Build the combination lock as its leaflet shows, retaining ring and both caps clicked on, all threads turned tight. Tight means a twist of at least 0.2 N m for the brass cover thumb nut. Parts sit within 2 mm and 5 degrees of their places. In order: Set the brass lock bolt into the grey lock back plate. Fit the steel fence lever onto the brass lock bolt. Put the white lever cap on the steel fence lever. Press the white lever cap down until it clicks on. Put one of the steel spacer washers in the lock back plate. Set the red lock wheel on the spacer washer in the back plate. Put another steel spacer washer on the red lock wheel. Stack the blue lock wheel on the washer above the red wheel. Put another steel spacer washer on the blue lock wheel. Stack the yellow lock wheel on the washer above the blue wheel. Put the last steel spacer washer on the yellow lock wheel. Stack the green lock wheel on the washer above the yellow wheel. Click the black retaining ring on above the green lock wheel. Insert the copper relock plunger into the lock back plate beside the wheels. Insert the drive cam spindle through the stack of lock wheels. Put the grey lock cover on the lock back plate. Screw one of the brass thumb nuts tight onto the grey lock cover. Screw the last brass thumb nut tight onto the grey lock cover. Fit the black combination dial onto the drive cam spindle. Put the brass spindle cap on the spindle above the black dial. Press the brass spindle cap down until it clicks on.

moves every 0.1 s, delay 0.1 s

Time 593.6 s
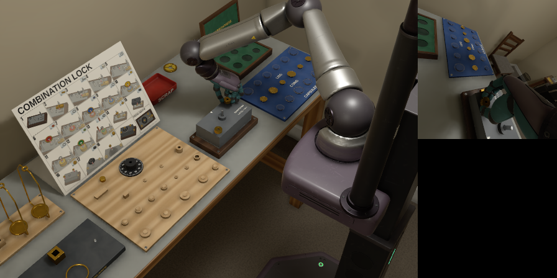C546 R516799587500600500600500503017t515531624i524562625m506563625r490542556l478542551e566707575

R501499499500566500500e514522507
R501499499500566500500
R501499499499566500500t501509498i499495499m500495499r500501499
R501499499499566500500
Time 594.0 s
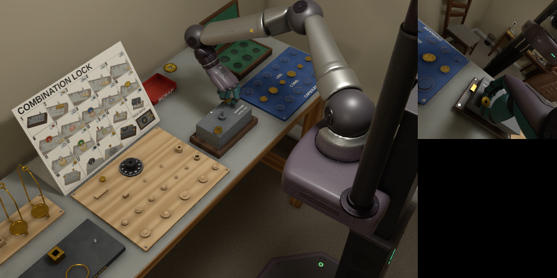C546 R516799588500600501574501433017t516531624i524563625m506563625r490542556l478542551e570714577

R500499499500566501500t500510497m500495498
R501499499500566501500
R501499499500566501500
R501499499499566500500e563497495
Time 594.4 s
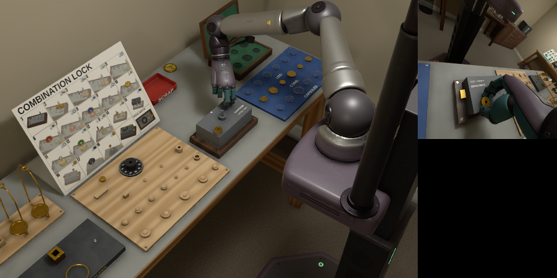C546 R517799587500600501507501400018t515530624i524562625m506563625r490543556l478542550e584716579

R500499499500566500500e566499491
R500499499500566501500
R500498499500565501500t501512497
R500499499500565501500t501511497
